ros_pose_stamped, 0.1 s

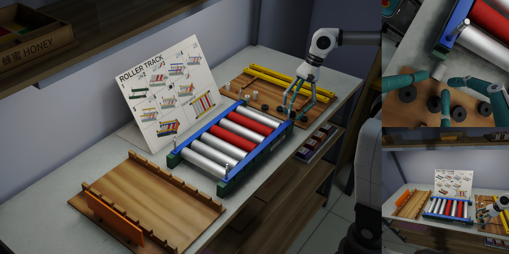R 449 -313 868, 14 34 -93, 99 -7 12, 27, tips 0 -37 200, 9 5 200, -11 6 200. Base. Camera -110 938 1815, 51 -61 -61, -77 -64 -1
pose: {position: {x: 0.4487, y: -0.3128, z: 0.8681}, orientation: {x: -0.710, y: -0.679, z: -0.170, w: 0.078}}
gripper: {position: 0.0274}
thumb: {thumb_x: 0.0000, thumb_y: -0.0374, thumb_z: 0.1997}
index: {index_x: 0.0093, index_y: 0.0052, index_z: 0.2000}
middle: {middle_x: -0.0106, middle_y: 0.0062, middle_z: 0.2005}
base: {forward: 0.0000, left: 0.0000, turn_left: 0.000}

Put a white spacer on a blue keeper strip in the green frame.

pose: {position: {x: 0.4487, y: -0.3129, z: 0.8680}, orientation: {x: -0.710, y: -0.679, z: -0.170, w: 0.078}}
gripper: {position: 0.0241}
thumb: {thumb_x: 0.0000, thumb_y: -0.0368, thumb_z: 0.1998}
index: {index_x: 0.0078, index_y: 0.0045, index_z: 0.1997}
middle: {middle_x: -0.0075, middle_y: 0.0041, middle_z: 0.1997}
base: {forward: 0.0000, left: -0.0001, turn_left: 0.000}
